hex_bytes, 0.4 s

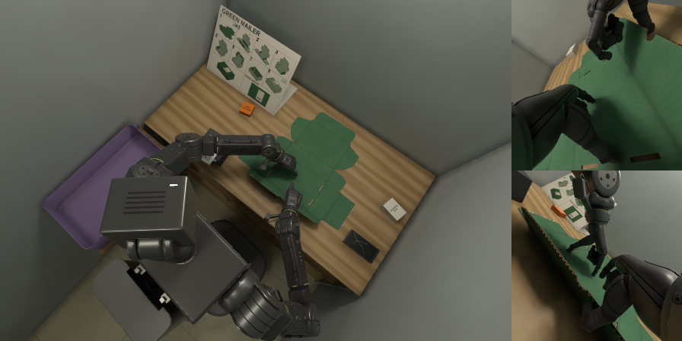R 145 1160 279, 9 94 33, 24 -34 91, 31, tips 16 8 91, 13 68 91, 5 37 62, -9 34 56, -18 33 50. L 139 1193 394, 1 100 0, -94 1 35, 61, tips 13 12 102, 13 -88 104, 5 -37 63, -8 -34 56, -18 -32 50. Base. Camera 1223, 1 95 32, 100 -1 0

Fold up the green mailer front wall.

6D29F78EB7177FB804A5D7F48038008008008008008008008008008008008008008038037FE8008008006CF8008008008008008008008008008008008008008008007FC800800
